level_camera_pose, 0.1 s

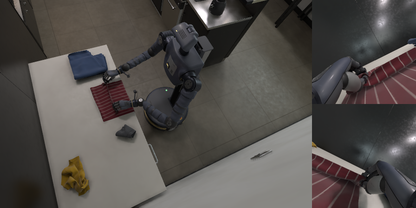R -281 1438 848, -56 64 -52, -61 -75 -27, 0, tips 17 47 122, 22 58 127, 5 48 123, -12 53 122, -29 56 110. L -185 1439 628, -76 64 -5, 61 75 26, 0, tips 16 -49 120, 22 -61 126, 4 -56 124, -12 -56 121, -28 -58 109. Base. Camera 2252, 10 90 42, 99 -11 0
R430859462444564448439425473000t500500500i500500500m500500500r500500500l500500500 L454860407424564495561575526000t500500500i500500500m500500500r500500500l500500500 B500500500

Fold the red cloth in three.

R430859462444564447440425474013t497483502i498502498m499516503r500508500l501506499 L454860407423564495561575526019t498522505i499499499m500493502r500494500l500493500
